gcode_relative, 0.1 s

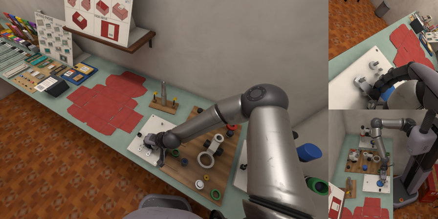R 362 86 41, 0 0 -100, 42 91 0, 22, tips 12 22 105, 20 56 105, 6 57 106, -8 34 54. Base. Camera 124 5 683, 59 5 -81, 8 -100 0

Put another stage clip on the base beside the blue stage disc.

G91 G1 X-0.2 Y-0.3 Z3.3 A0.0 B0.0 C0.0 S23.2
M100 (thumb) 0.0 -1.2 0.0
M100 (index) 0.0 1.6 -0.1
M100 (middle) -0.5 1.0 0.0
